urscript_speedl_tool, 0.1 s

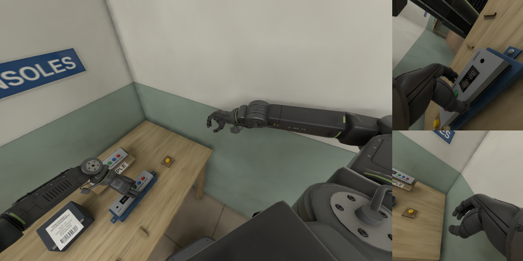R 71 395 409, -31 95 10, -62 -28 73, 20, tips 12 23 104, 20 56 106, 5 56 105, -9 34 56, -18 33 50. L -292 619 227, 17 95 25, -86 3 50, 53, tips 12 -7 105, 20 -73 105, 5 -73 105, -9 -36 47, -19 -35 43. Base. Head -25 45. Camera 1472, 0 71 70, 100 0 0

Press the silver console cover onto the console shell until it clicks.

speedl(in_tool([0.000, 0.000, 0.000, 0.00, 0.00, 0.00]), a=5) # right
rq_move(193) # right
set_thumb([0.000, 0.000, 0.000]) # right
set_index([0.000, 0.000, 0.000]) # right
set_middle([0.000, 0.000, 0.000]) # right
set_ring([0.000, 0.000, 0.000]) # right
set_little([0.000, 0.000, 0.000]) # right
speedl(in_tool([0.016, -0.004, 0.031, 0.00, 0.00, 0.00]), a=5) # left
rq_move(139) # left
set_thumb([0.022, -0.130, -0.090]) # left
set_index([-0.010, 0.080, -0.020]) # left
set_middle([0.000, 0.070, -0.030]) # left
set_ring([0.000, 0.000, 0.000]) # left
set_little([0.000, 0.000, 0.000]) # left
set_base([0.000, 0.000, 0.00])
set_head([0.00, 0.00])
